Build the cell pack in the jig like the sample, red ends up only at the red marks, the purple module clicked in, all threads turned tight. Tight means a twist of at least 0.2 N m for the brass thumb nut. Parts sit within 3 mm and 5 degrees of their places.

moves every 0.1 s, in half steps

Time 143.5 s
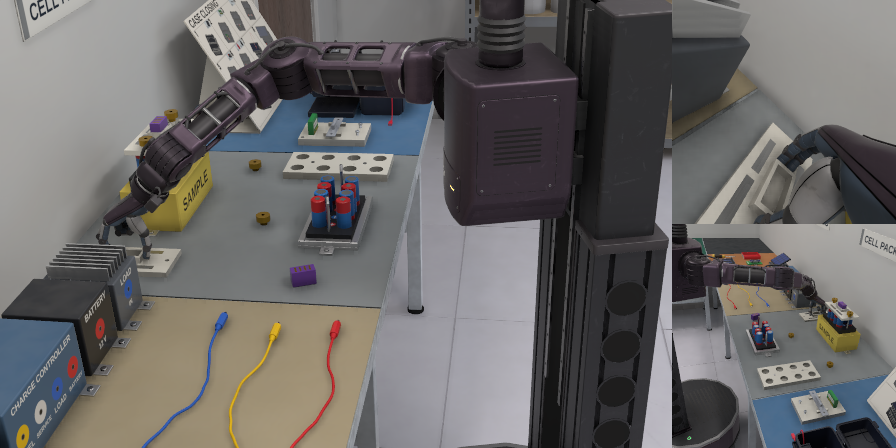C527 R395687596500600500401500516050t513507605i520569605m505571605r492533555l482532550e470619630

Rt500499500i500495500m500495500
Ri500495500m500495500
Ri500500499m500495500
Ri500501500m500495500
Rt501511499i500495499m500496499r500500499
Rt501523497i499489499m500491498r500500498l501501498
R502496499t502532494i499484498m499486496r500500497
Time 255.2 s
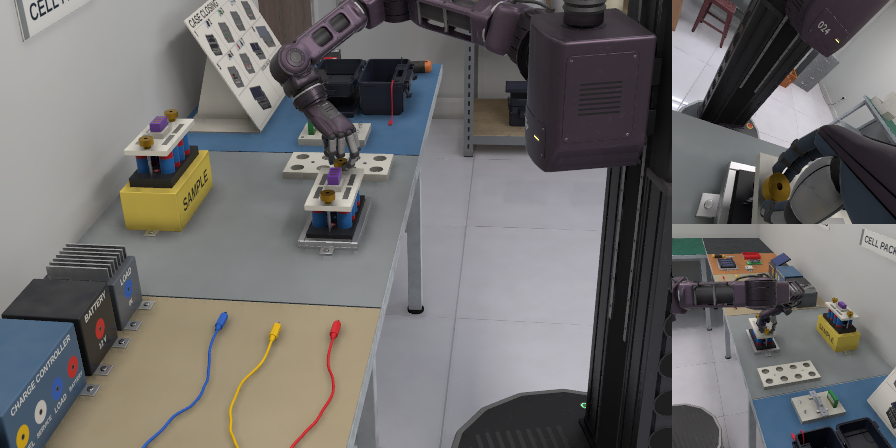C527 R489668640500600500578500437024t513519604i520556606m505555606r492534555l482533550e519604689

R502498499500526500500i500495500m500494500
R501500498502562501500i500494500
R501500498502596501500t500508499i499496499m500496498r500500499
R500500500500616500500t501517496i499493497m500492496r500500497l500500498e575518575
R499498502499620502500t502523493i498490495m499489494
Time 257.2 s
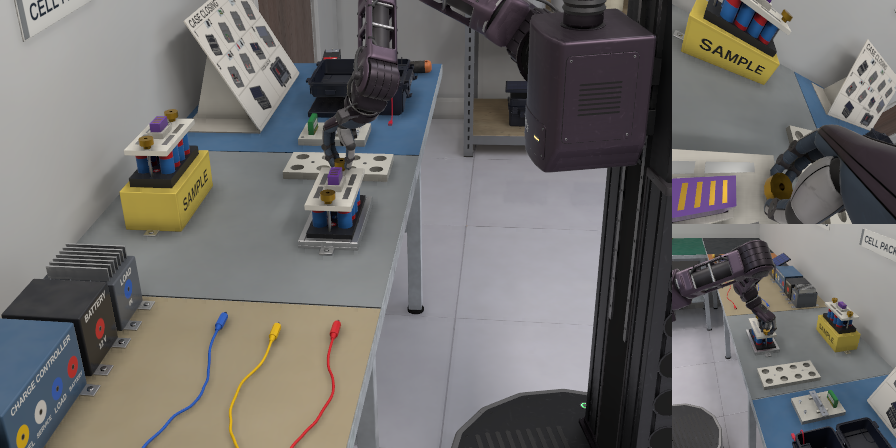C527 R489668640500600499443501582018t511522604i521553605m504554605r492535548l482535543e517584675

R502496499502626499500e478448372
R503496497502626501500e483480411
R502496494501604502500
R501496496502560501500
R501496496
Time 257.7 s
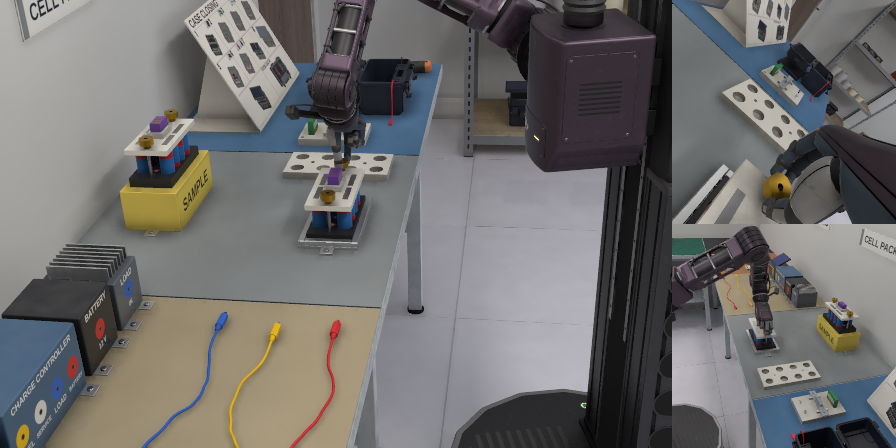C527 R489668640500600500518500598019t513522604i521553605m504553606r491536547l482535543e513579656

hold
Rm500487494
Rt502517495i498490497m500490496
R501498496500496500500t501507499i499496499m500496499
R501498496500490500500t500499500i500501500m500501500
R501498496500456500500t500497500i500503500m500503500
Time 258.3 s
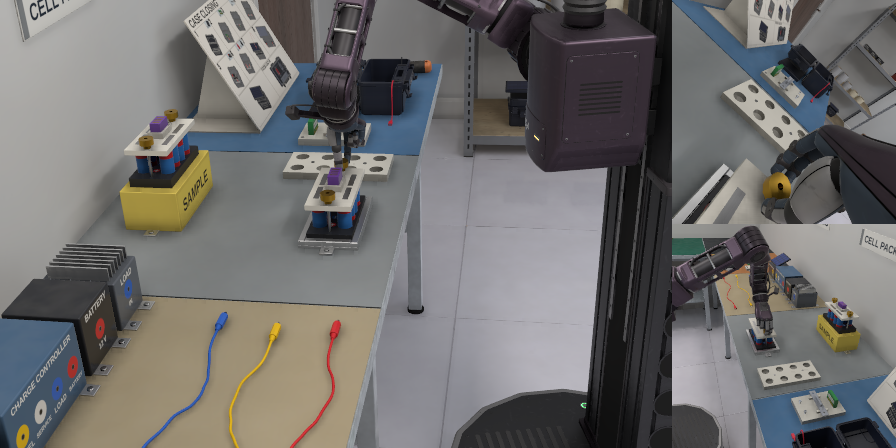C527 R489668640500600500513500599022t513521604i521555606m504555606r491536547l482535543e513579656

R501498498500418500500t500495500i500504500m500504500
R502498499500394500500t500492500i499508500m500509499r500499503l500499502
R502498499500388500500t500496500m501508499l500498504e522494557
R502498499500386500500t500499500i499504500m501504499r501497504l501498505e527508583
R501498498499388502500r500499505l500500502e532526606
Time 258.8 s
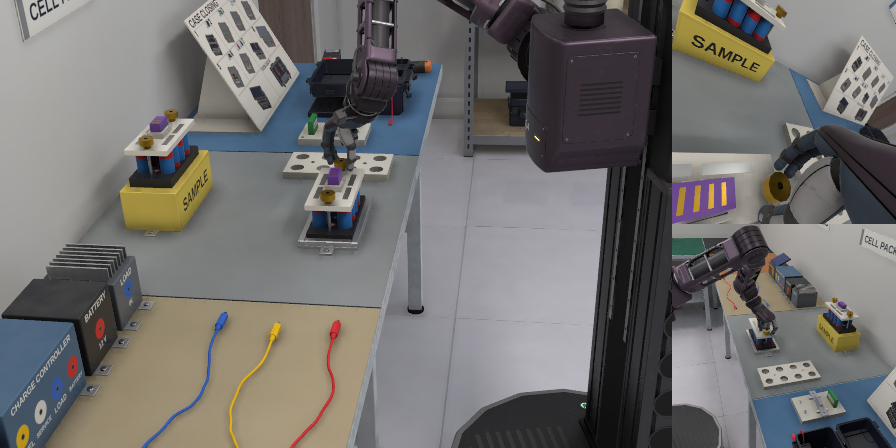C527 R489668640501600500438501579036t513515604i520563606m505564605r491534550l482533546e518576667

R501498498499388502500l500500501e542540622
R501498498499388502500l500500501e558556633
R501500498500386500500r500500502e573576637
R501500498500386500500e583592632
R500498500499390502500r500500501l501500501e582590607
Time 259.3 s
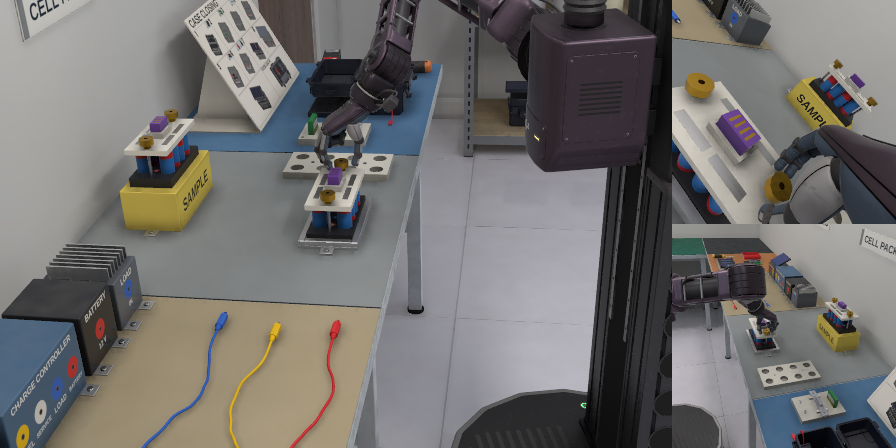C527 R490668640501600500401501485034t513516604i520563606m505563605r492533555l482533548e532591697

R500500500499392502500l501500501e568562571
R498500499499402502500l500500502
R496498499499414502500l500500501e521502513
R496498499500424500500e508512509
R498500499500424500500e500536508
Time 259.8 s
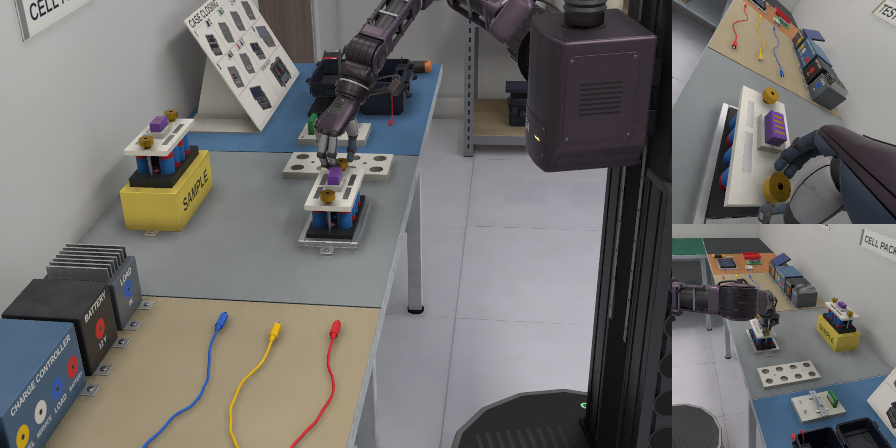C527 R489668640500600501438501421034t513516604i520563606m505563605r491534555l482533550e541598707

R501500498500422500500e490554505
R501500496500418500500e483556501
R503498497500406500500
R501500496498394499500
R501498496498386499500
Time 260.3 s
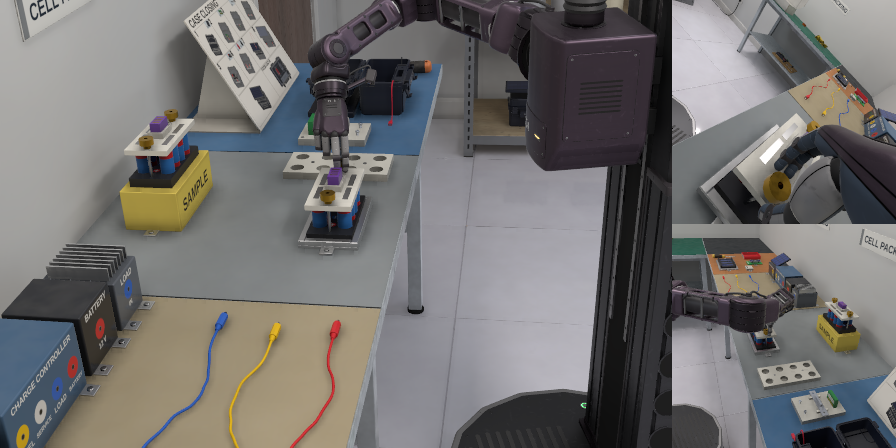C527 R489668640500600500510500401034t513516604i520563606m505563605r491534555l482533550e535609705

R501498496498384499500e432500444
R503498497499390502500
R503500497499400502500e437476433
R502500499500424500500e454458440
R500498500502458501500
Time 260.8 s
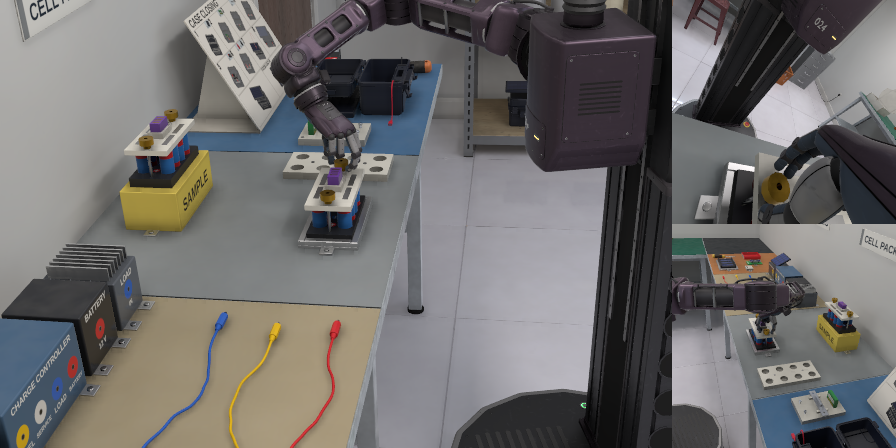C527 R489668640500600499579499438034t513516604i520563606m505563605r491534555l482533550e520605690

hold
hold
hold
R503498497500502500500t500505500i500494500m500495500
R503498497500504500500
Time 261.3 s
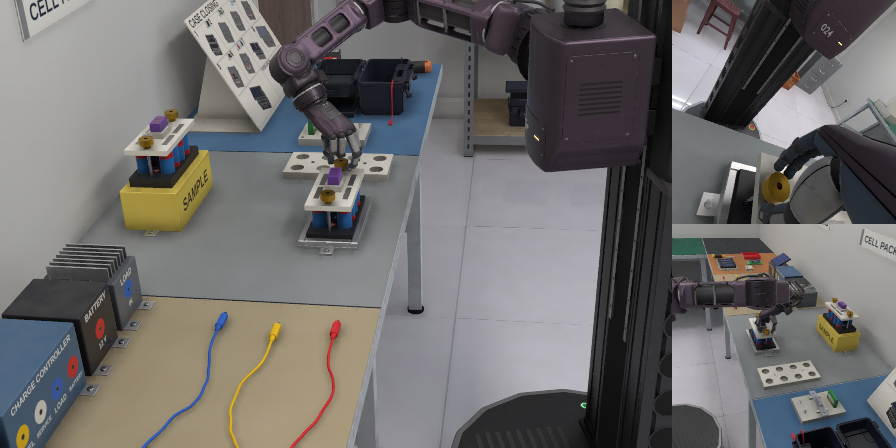C527 R489668640500600500580500440030t513518604i520560606m505561605r491534555l482533550e519604688

R502500499500504500500i500494500m500495500
R502500499500506500500t500504500i500493499m500495500
R501500498500514500500t500499500i500493500m500495500
R501498498500528500500i500499500m500495500
R501498498502562501500t500499500m500495500
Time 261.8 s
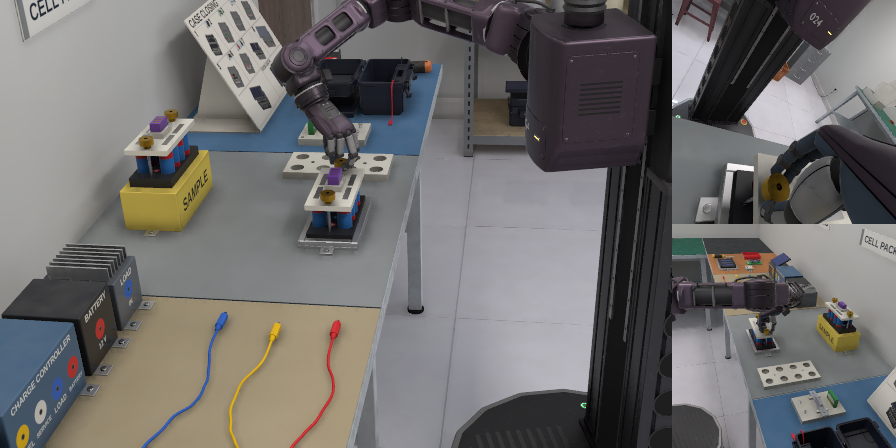C527 R489668640500600500573500432023t513519605i520555606m505555605r491534555l482533550e520604690

R500500500502594501500t500507499i499495498m500498499
R502500501500618500500t501516496i499490497m500494497r500500498l500500498e575520575
R502500501499622502500t502523493i498487496m499490495l501500498
R502498501498616501500t503522493i498487496m499489495r500500497
R500498500499608502500m499488495l501501498e562498542
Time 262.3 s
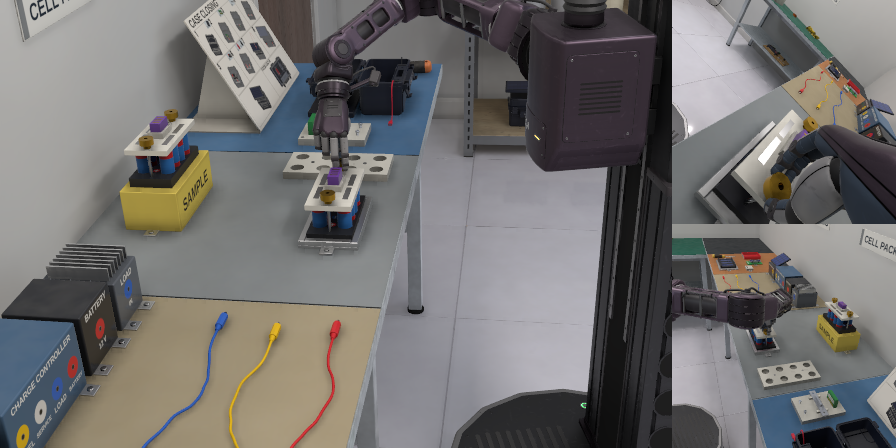C527 R489668640500600501484501401019t511523604i521554606m505555605r492534553l482533548e536606705

R501498498500600500500t505520494r500500498
R501498498500594500500r500500498l500500498e535510523
R502500499500590500500m500489495r500500498l500500498e524524518
R502500499499592502500
R502498499499598502500r500500498l500501498
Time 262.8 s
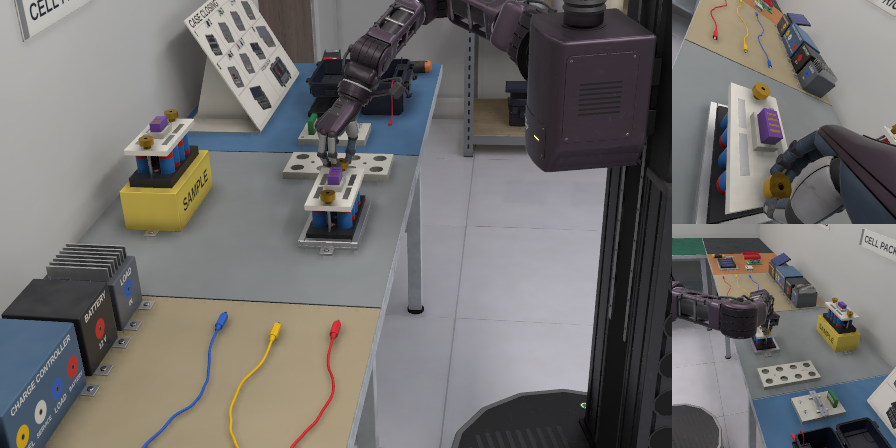C527 R489668640501600500419501441019t511523604i521553606m505554605r492533551l482533545e543609709

R501498498499608502500
R501498498499616502500
R501498496501616502500t505520493i497487495r500501498l500501499e419480442
R502498494502608501500e411428416
R504498495502600501500e415380386
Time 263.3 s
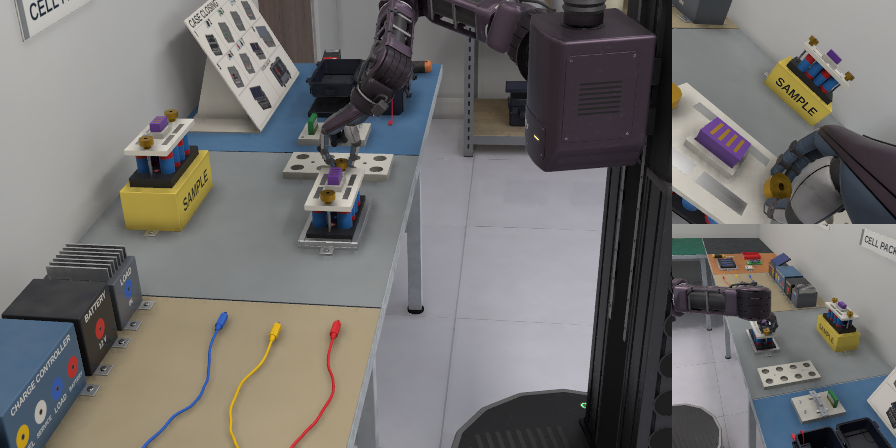C527 R489668640501600499404501528019t511523604i520553605m505554605r492534548l482535543e528604699

R502498499502606501500e426364358
R502498501504614499500e441386350
R502498499504622499500e457408347
R502498499502624499500r500501499e474432358
R502496499502626501500e482460388
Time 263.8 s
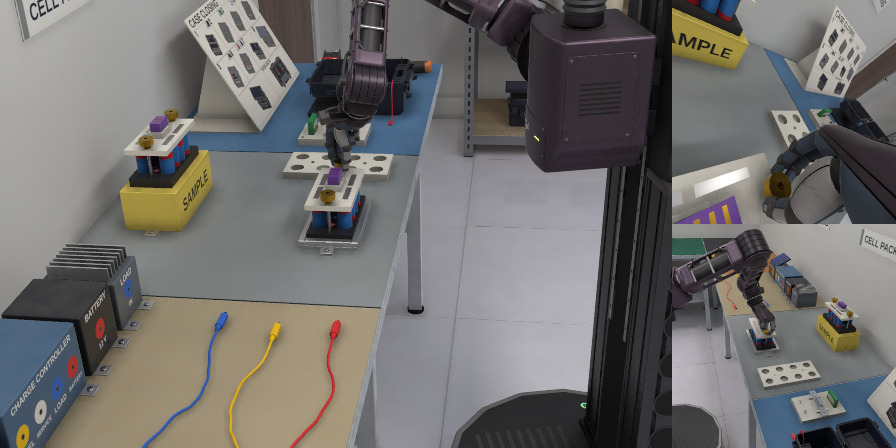C527 R489668640500600499469501595019t513523604i520554605m505554605r492535547l482535543e515579665

R502496499502622501500e482492428
R501498496502586501500
R501498496500542500500
hold
hold
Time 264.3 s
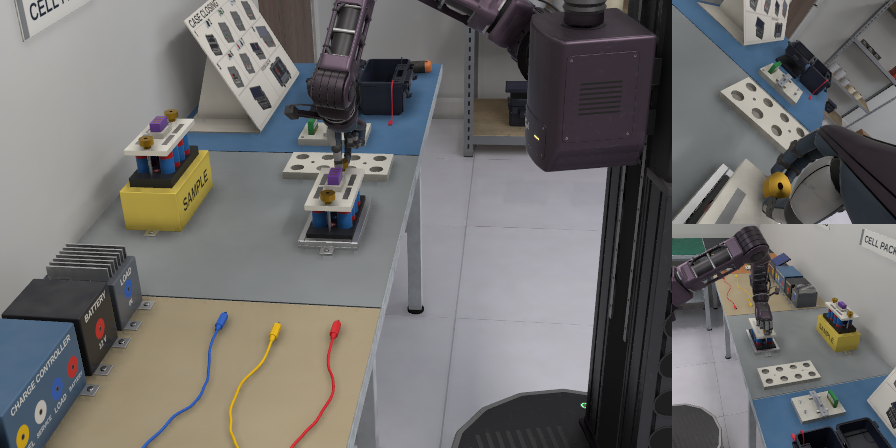C527 R489668640500600499519501598019t513523604i520554605m505554605r492535547l482535543e513579656

R501496496502496501500t503518494i498488496m500491496r500501500
R501496498502486501500t501507499i499495499m500496499
R501498498500450500500t500499500i500501500m500501500r500499500
R501498498500414500500t500497500i500503500m500503500r500499500
R501498498500390500500t500496500i500504500m500505500e521484540
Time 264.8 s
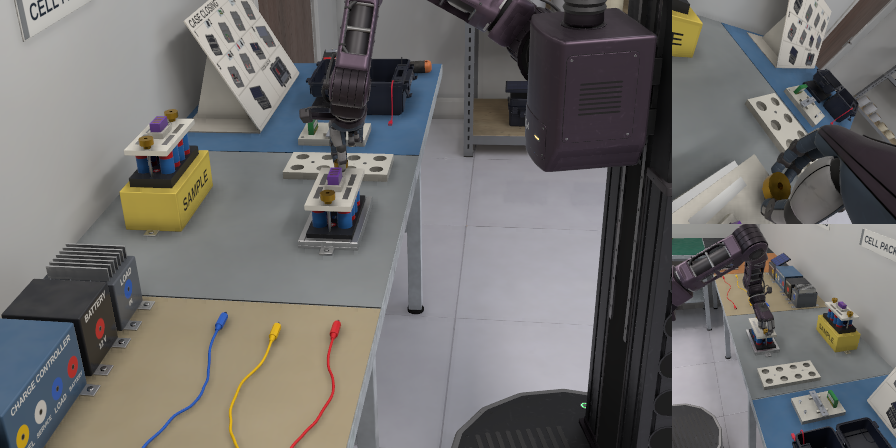C527 R489668640500600500489500599023t513521604i521556606m505556605r492535547l482535543e514577657

R501498498500388500500t500494500i500508500m500507500r500500502l500500501e522496563
R502498499500386500500t500496500i499507500r500499503l501498503e526512587
R502498499500386500500t500498500i499504500m500503500r500499506l500498504e534526607
R501500496499386502500l500499502e546542625
R501500498499388502500i500499500l500500501e558558631
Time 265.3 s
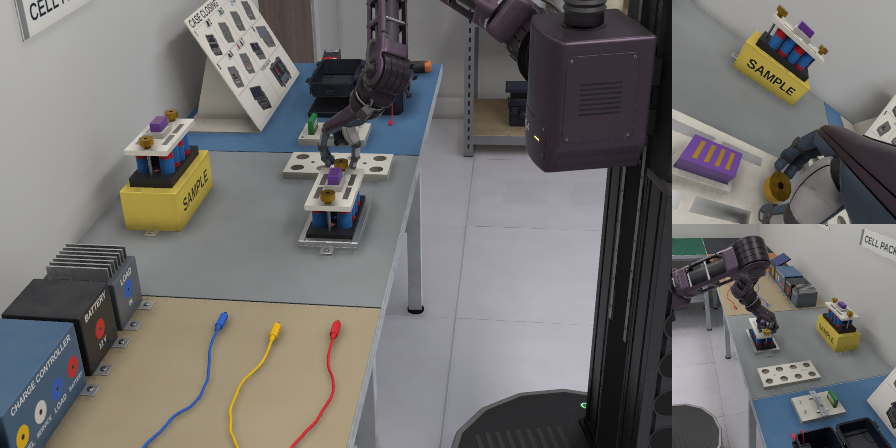C527 R489668640501600500412501548034t513516604i520563606m505563605r492534552l482533547e522580679

R501498498499388502500r500500503l500500501e573578637
R501498498500386500500e584592630
R500500500500386500500e583592605
R500500500499392502500l501500503e569558569
R500500500499402502500
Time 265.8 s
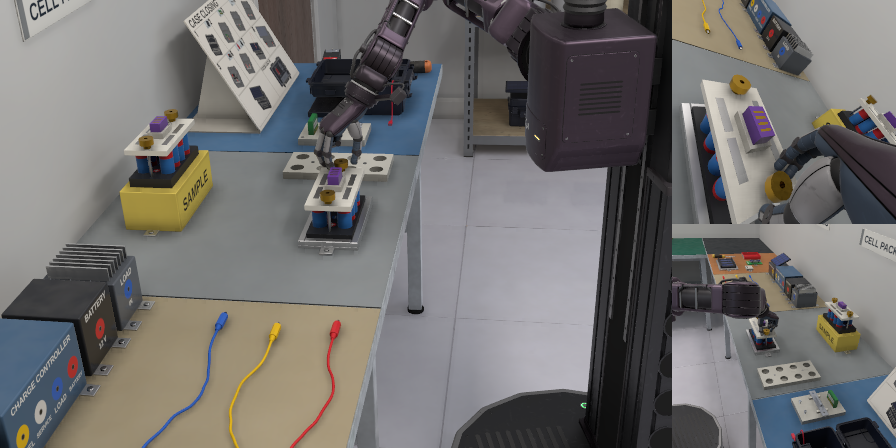C527 R490668640501600500413501450034t513516604i520562606m505563605r492534555l482533549e539598705

R499498498499416502500e519502512
R496498499500424500500e506514508
R498500499500426500500e501538511
R498500499500420500500e493552508
R501500496500416500500e480556498
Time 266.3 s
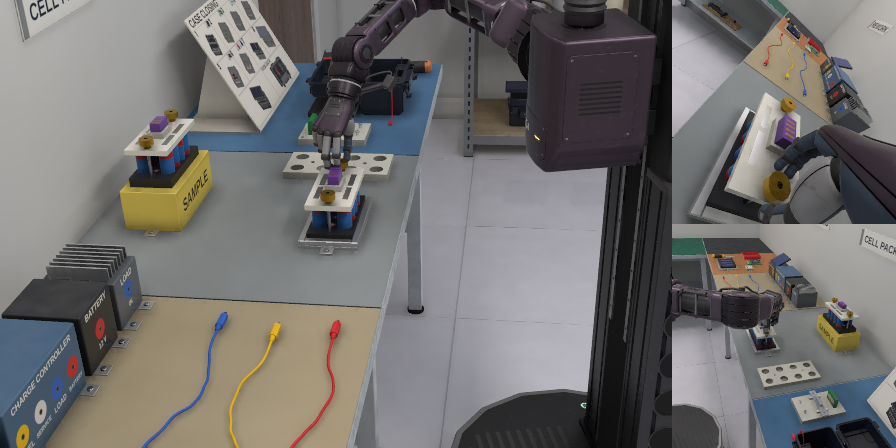C527 R489668640500600501462501407034t513516604i520562606m505563605r492534555l483533550e540603707

R503500497498404499500
R503500497498394499500
R501498496498388501500
R502498494499386502500e428498440
R503500497500390500500
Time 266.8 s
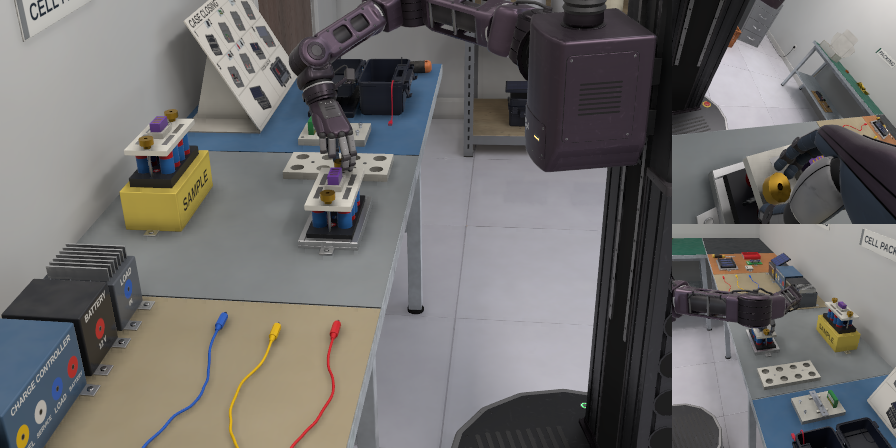C527 R489668640500600500549500413034t513516604i520562606m505563605r492534555l483533550e528610699

R503500497500398500500e438470431
R502500499500426500500e455462442
R500496500
R502498501502490501500
hold
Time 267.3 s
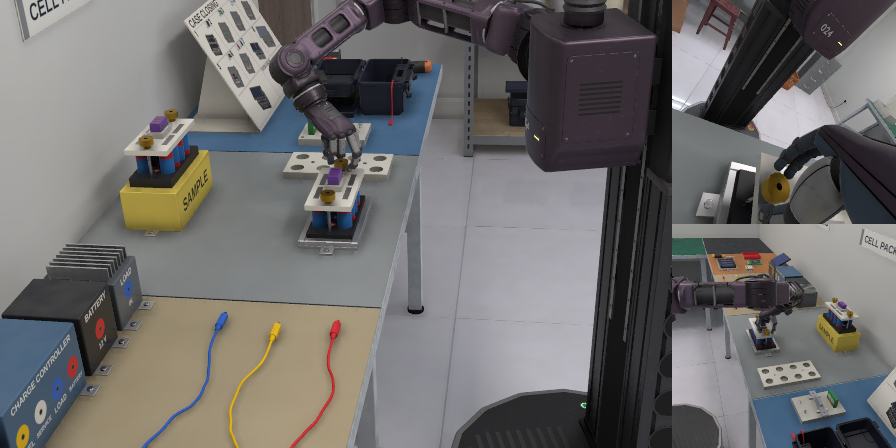C527 R489668640500600499580499440034t513516604i520562606m505563605r492534555l483533550e519604688

hold
Rt500505500i500493500m500495500
R501498498500502500500
R501498498500504500500m500495500
R501498498500508500500t500504500m500497500
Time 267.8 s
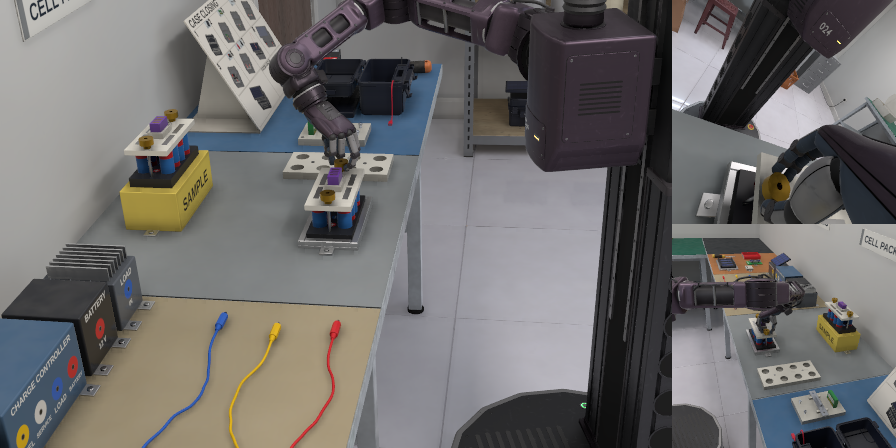C527 R489668640500600500579499439024t513520604i520556606m505557605r492534555l483533550e519604689

R502500499500514500500t500505499i499495499m500497499l500500499
R502500499500526500500t501512497i499492498m500495498r500500498l500500498
R502500499501556502500t501511497i499493498e531494535
R502498499502586501500r500500497l500500498e555504559
R502498499500606500500l500500498e567518569
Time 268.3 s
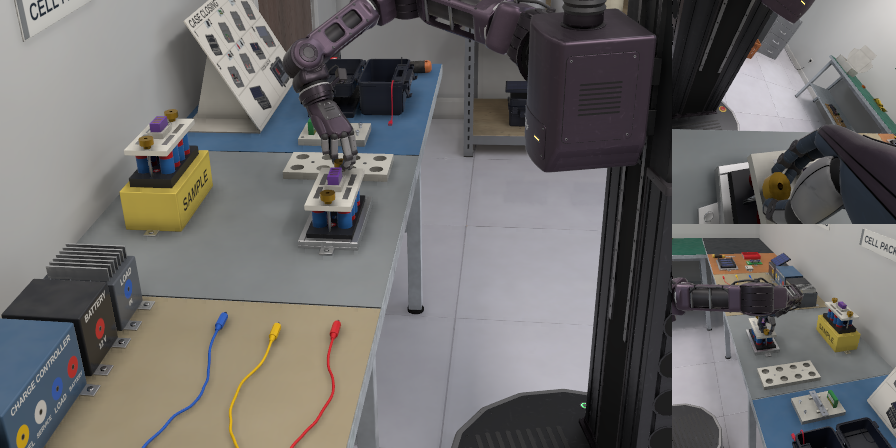C527 R489668640500600501553501415021t512522604i520555606m505555604r492534553l482533548e525604695

R502498499498608499500r500500498
R501498498499608502500t503510498r500500498l501500498
R501498498499608502500e564504545
R502498499499602502500t504513497i499491498m500494499r500500498l500500498
R502498499498594499500r500500498l500500498e540506525
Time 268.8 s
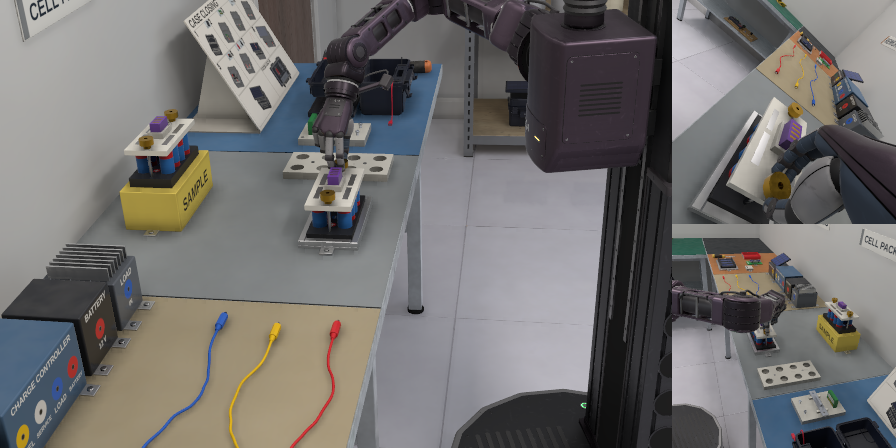C527 R489668640499600500459500409020t512522604i520555606m505555605r492533550l483533545e540606707

R503500497499590498500t503511498i499492498m500495499r499500498e526522518
R503500497501592498500t503508498i499493498m500496498r499501498l500501498
R501500498500594500500t503506499i499495499m500498499l500501499
R501500498502600501500t504504499m500498499l500501500
R501500498500606500500t503503500i499496499m500499500r500501501l500500501
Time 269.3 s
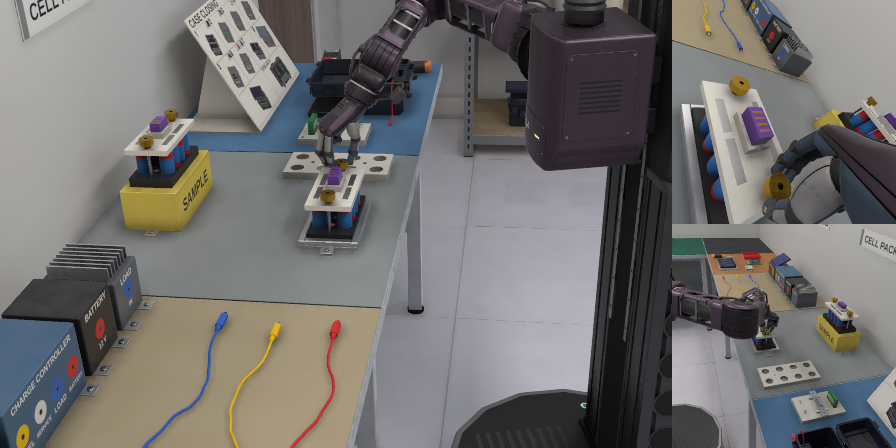C527 R489668640501600500407501465021t512522604i521555606m505556605r491534548l482534544e541609709

R501498498500610500500r500501502l500500502e436492457
R501500496500612500500t502502500i499496499r500500503l500499502e415458428
R501500496502612499500i499497499r500500503l500499503e405398394
R502500501504600499500i499498499m500498499e419374375
R503498505506566502500t499501499r500500502e454408411
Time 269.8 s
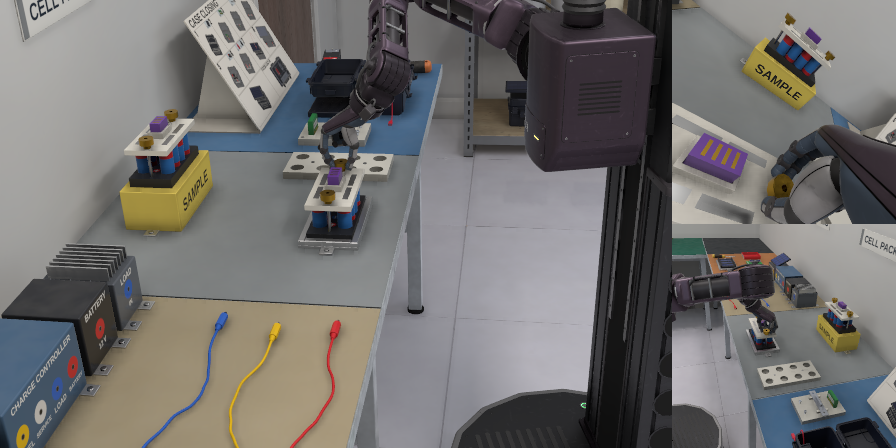C527 R489669639500600498412501548021t514522605i520553605m505558606r492535552l482533547e522595690

Rt499500500i500499500l501500501
R503498505502508499500
Rt500505499i499496499m500496499
Rt500508498i499494498m500496499r500500498l500501498
Rt500506499i499496499m500499500l500500498
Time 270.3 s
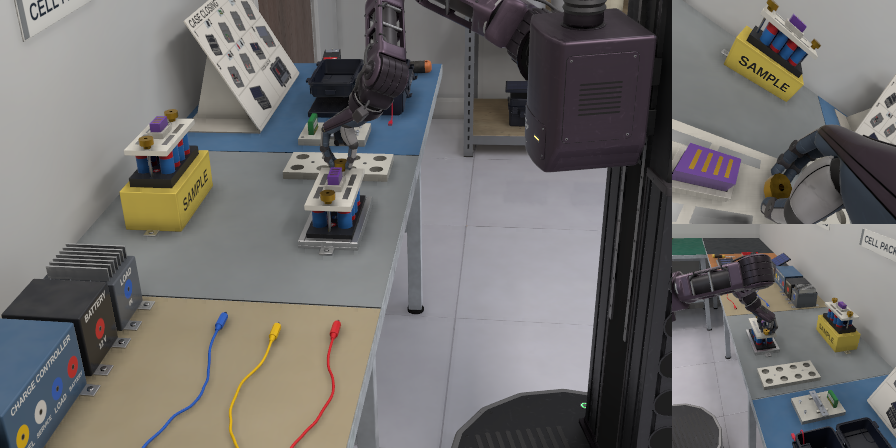C527 R489668640500600499416500554021t514522604i520554605m505556605r492534553l482533547e520590684

R504498499502526501500t500504499e488478471
R504500499500564500500t500503499e475454425
R504500499502568501500t500502499i499497499e475456419
R502498499502542501500t500502500m500499500r500500501l500500501
Rt501503500
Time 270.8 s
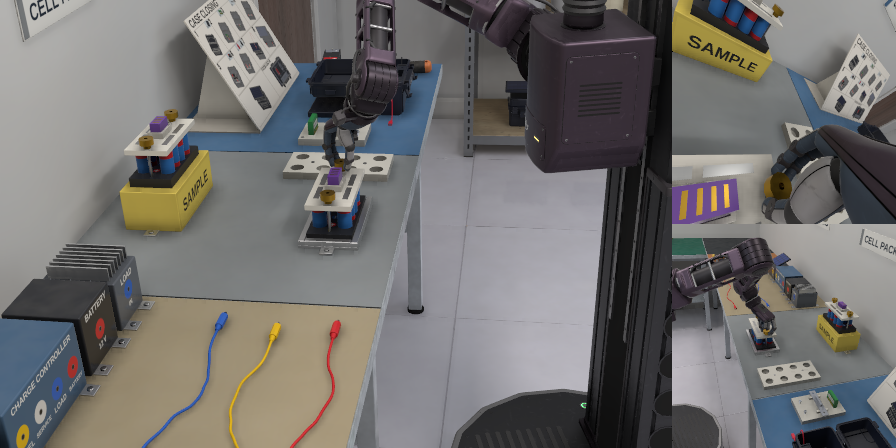C527 R489668640500600500441500580022t513521604i520555605m505557606r492534551l482533546e516583672

Rt501506499i499494499m500497499
Rt502509498i499493499m500496499r500501498l500501499
R503500497500508500500t501510498i499493498m500495498e497494491
R505500497501544498500t502515496i498490497m500493497l501501498e490474449
R505500497501570498500t502517495i498489496m500492497r500501498e490458417
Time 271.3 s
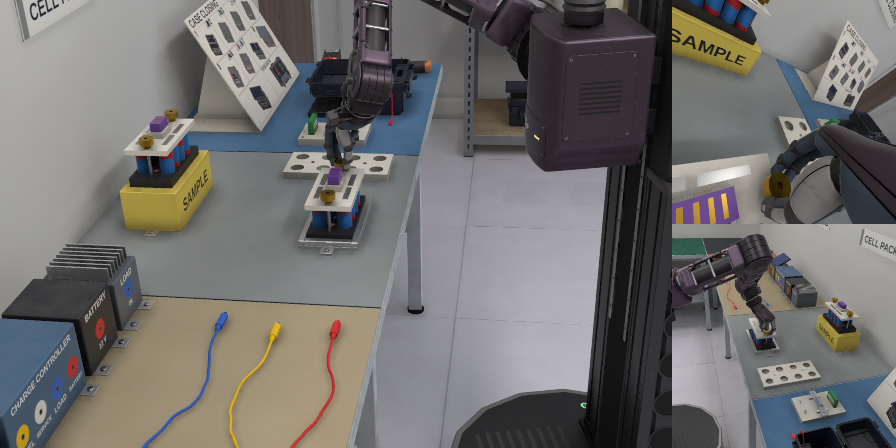C527 R489669640500600500455500589020t514522604i521554606m506555605r492535550l482534545e516581669

R503498497500558500500t502519494i498488496l500501498
Rm499492497r500501498e501484471
R502498499500506500500t502517495
Ri497488496l500500499
hold
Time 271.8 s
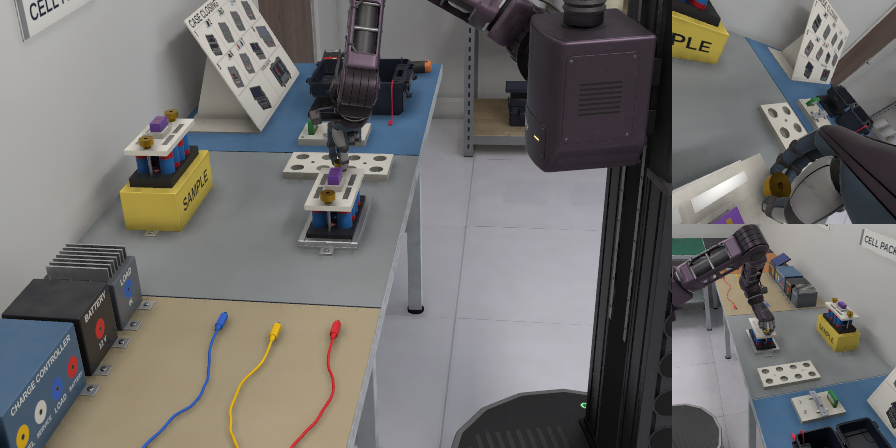C527 R489668640500600500473500596019t513523604i521554606m505555605r492536548l482535543e515577660

hold
R504498499500526500500e498498487
R502498499500564500500
R503498497500568500500
R503498497500540500500e493506489
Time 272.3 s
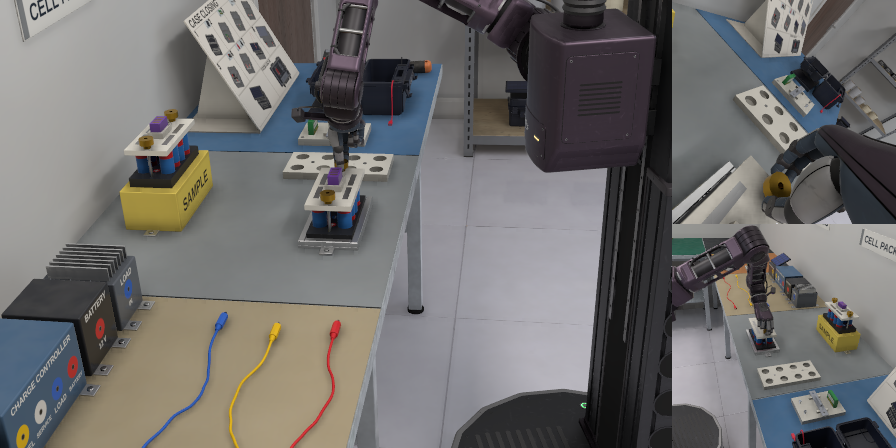C527 R489669640500600500503500600019t514523604i521554606m505555605r492536548l482535543e513578657

hold
R503498497500502500500
hold
hold
R503498497500498500500t502513496i498491497m500495498
R503498497500494500500t501504499i499497499m500498499
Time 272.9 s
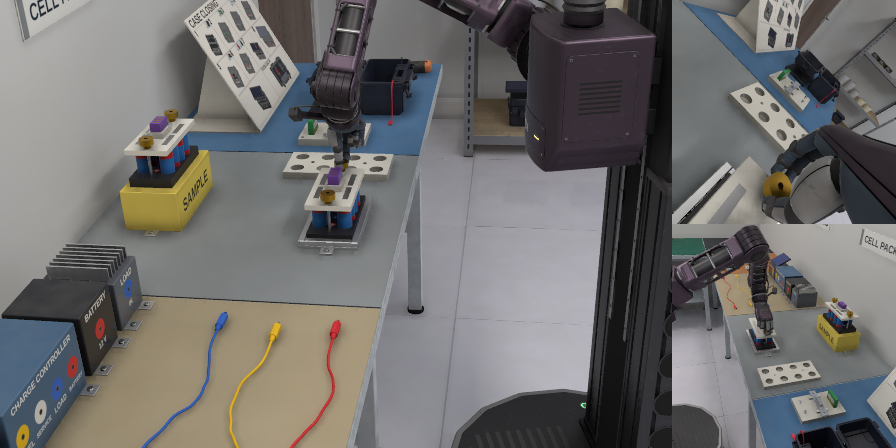C527 R489668640500600500509500600019t514523604i521554606m505555605r492536548l482535543e513578656

R503498497500486500500t500499500i500501500m500501500
R502498499500476500500t500496500i500503500m500503500
R502498499499450502500t499494500i500506500m500505500
R502498499499424502500t499493500i499508499m500507500r500500501l500500502
R502498499500408500500t499496500i499505500m500504500r500497503l500499503e519492541
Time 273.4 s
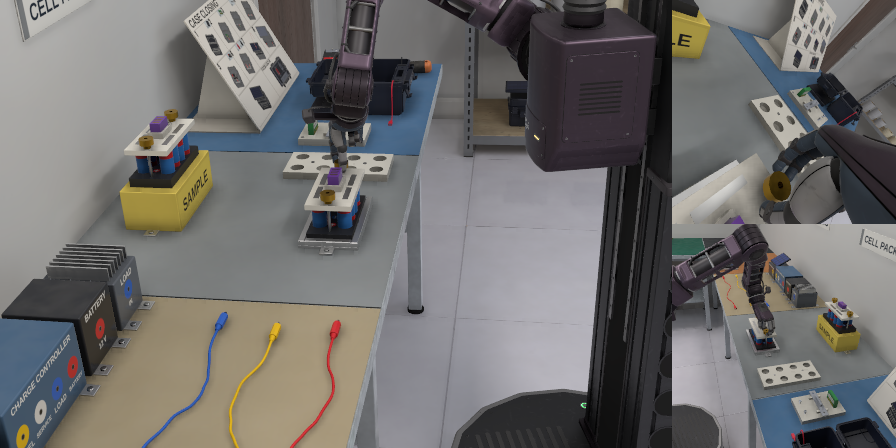C527 R489668640500600499478501597031t513517604i521561606m505560605r492536548l481535543e515576659

R502500499502404501500t499499500r500499503l501497504e519502560
R500500500500406500500r500498505l501498504e522514578
R501498498499412502500i500499500l500500503e526522585
R501498498499440502500m501500500r500499504l500500502
Rr500500502
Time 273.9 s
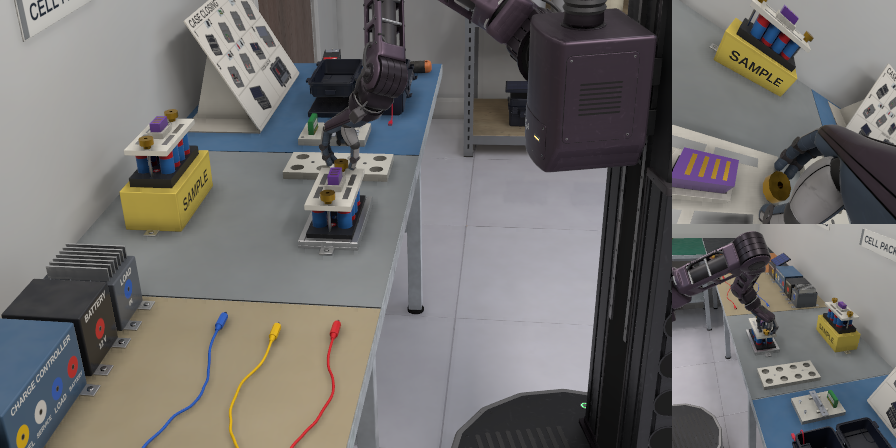C527 R489668640500600500418500558034t512516604i520563606m505562605r492534554l482533548e520579675

Rr500500502l500500501
R501500496500500500500
hold
Rt500511500i500488500m500489500l501500501
Rt501507499i500496499m500497499l501500500
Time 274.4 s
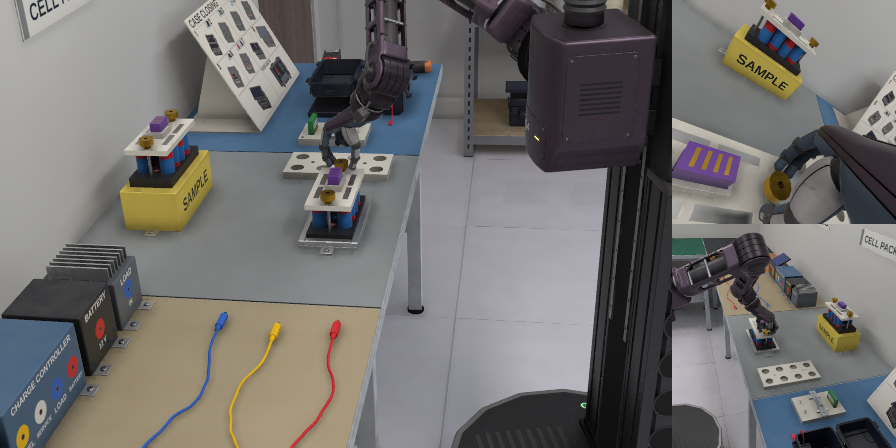C527 R490669640500600500417500556030t512518604i520561606m506561605r492534555l482533550e520579675

R501498498t500503500i500495500m500496500l501500501
Rt500502499i499496499m499498499
Rt501513497i499490498m499492498r500500498l500500499
Rt502524492i498485496m499487496l500500498
R501498498500520500500t502520493i499488496m500490496r500500497
